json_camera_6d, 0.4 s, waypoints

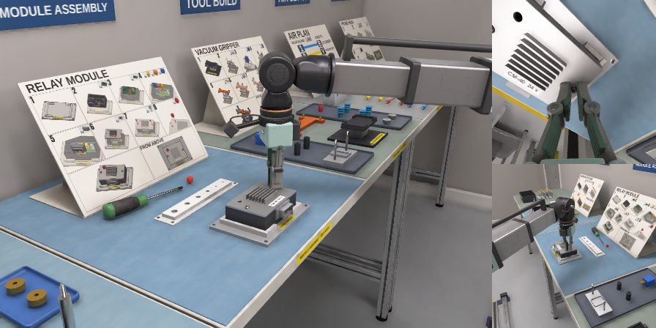R 61 35 951, 1 93 37, -19 -36 91, 8. Camera 446, -1 -93 -37
{"arm": {"position": [0.061, 0.035, 0.951], "rotation": [-0.981, 0.081, -0.175, -0.192, -0.356, 0.914], "gripper": 0.008}}

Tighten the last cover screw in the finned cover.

{"arm": {"position": [0.061, 0.035, 0.953], "rotation": [-0.975, 0.095, -0.201, -0.222, -0.361, 0.906], "gripper": 0.023}}
